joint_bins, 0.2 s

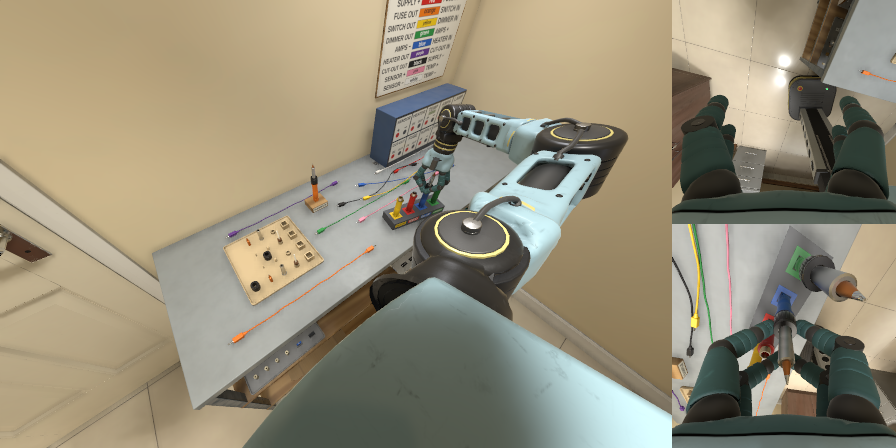R joints 77 110 -94 72 -76 80 -41, 217 -691 134, 0 10 -100, -100 -1 0, 16, tips 19 -15 130, 19 18 130, -19 5 126, -19 -5 126. L joints 136 66 -115 117 -67 98 -41, 391 268 328, 0 0 -100, 0 -100 0, 112, tips 19 66 131, 19 -66 131, -19 -66 131, -19 66 131. Torso joints 722. Base. Head -52 50. Camera 100 -63 618, 40 -51 -76, -78 -62 0

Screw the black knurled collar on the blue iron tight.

135 128 123 128 128 123 209 4 128 127 129 128 130 130 128 129 130 128 127 130 128 128 128 128 128 128 128 255 128 128 128 128 128 128 128 128 128 128 128 128 129 128 128 128 128 128
